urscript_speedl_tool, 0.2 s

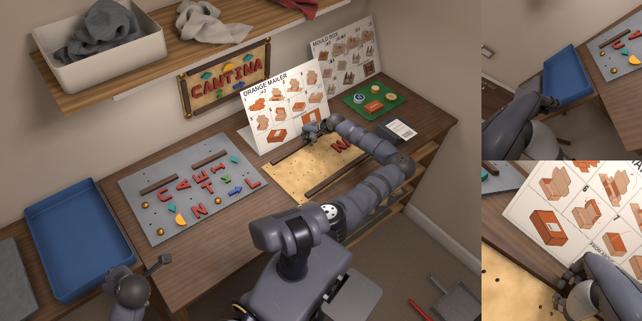R 264 1204 1112, -1 100 1, -60 -1 80, 1, tips 16 35 122, 16 60 124, 7 43 72, -10 40 64, -21 39 58. L -325 994 385, 0 100 0, 74 0 -67, 96, tips 15 12 123, 21 -106 124, 4 -106 125, -13 -107 122, -28 -104 102. Base. Camera 1246, -2 76 65, 100 3 0

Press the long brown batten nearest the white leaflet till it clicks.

speedl(in_tool([0.031, -0.003, -0.089, 0.00, 0.00, 0.00]), a=5) # right
rq_move(255) # right
set_thumb([0.000, 0.020, -0.006]) # right
set_index([0.006, -0.020, -0.005]) # right
set_middle([0.000, 0.000, -0.009]) # right
set_ring([0.000, 0.000, -0.008]) # right
set_little([0.003, -0.001, -0.013]) # right
speedl(in_tool([0.000, 0.000, 0.000, 0.00, 0.00, 0.00]), a=5) # left
rq_move(0) # left
set_thumb([0.000, 0.000, 0.000]) # left
set_index([0.000, 0.000, 0.000]) # left
set_middle([0.000, 0.000, 0.000]) # left
set_ring([0.000, 0.000, 0.000]) # left
set_little([0.000, 0.000, 0.000]) # left
set_base([0.000, 0.000, 0.00])
